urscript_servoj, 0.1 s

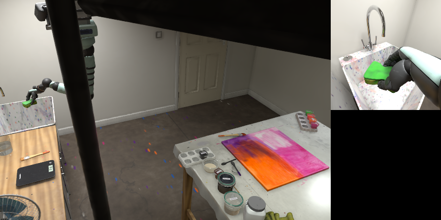R joints 26 2 112 -2 -63 43, 496 -195 1052, 47 23 -85, 54 -84 7, 36, tips 14 15 125, 22 66 126, 5 67 126, -11 40 63, -27 38 57. Torso joints 527. Base. Camera 104 1938 2085, -30 -81 -51, -94 35 0
servoj([0.4496, 0.0338, 1.9490, -0.0322, -1.1068, 0.7567])
rq_move(160)
set_thumb([0.014, 0.015, 0.125])
set_index([0.022, 0.066, 0.126])
set_middle([0.005, 0.067, 0.126])
set_ring([-0.011, 0.040, 0.063])
set_little([-0.027, 0.038, 0.057])
set_torso([0.527])
set_base([0.000, 0.000, 0.0000])

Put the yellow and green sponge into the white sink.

servoj([0.4475, 0.0338, 1.9495, -0.0246, -1.1078, 0.7503])
rq_move(200)
set_thumb([0.015, 0.026, 0.124])
set_index([0.022, 0.061, 0.125])
set_middle([0.005, 0.061, 0.125])
set_ring([-0.011, 0.040, 0.062])
set_base([0.048, -0.032, -0.0883])
